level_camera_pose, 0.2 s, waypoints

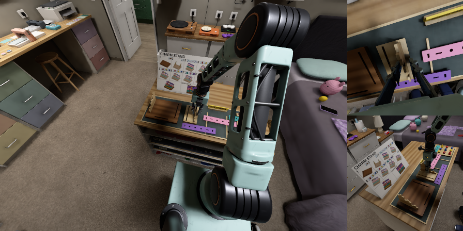R 158 665 481, 0 100 0, 97 0 -24, 28. Base. Camera 731, 0 83 56, 100 0 0
R540666370500600500597500476028 B500500500

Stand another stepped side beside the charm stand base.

R540666370500600500597500476001
